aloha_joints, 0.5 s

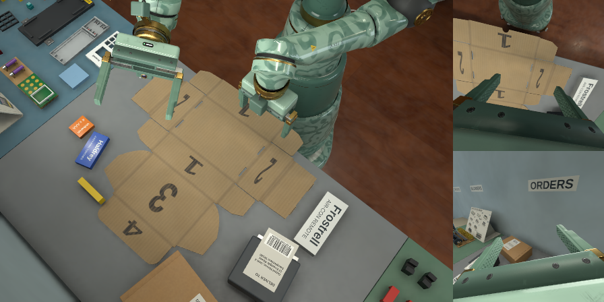R joints 31 10 -40 68 102 -2 93, 625 -27 358, 84 54 -6, 54 -81 21, 110. L joints 16 -2 -24 79 42 -115 62, 399 102 161, 0 0 -100, 0 100 0, 110. Torso joints 570. Base. Camera 791 317 935, -32 -26 -91, -65 76 1
[0.280, -0.043, -0.412, 1.374, 0.734, -2.007, 1.079, 1.00, 0.534, 0.173, -0.694, 1.183, 1.772, -0.031, 1.620, 1.00, 0.570, 0.000, 0.000, 0.000]

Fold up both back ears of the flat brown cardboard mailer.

[0.280, -0.043, -0.412, 1.374, 0.734, -2.008, 1.079, 1.00, 0.737, 0.232, -0.817, 1.102, 1.720, -0.790, 1.388, 1.00, 0.570, 0.000, 0.000, 0.000]
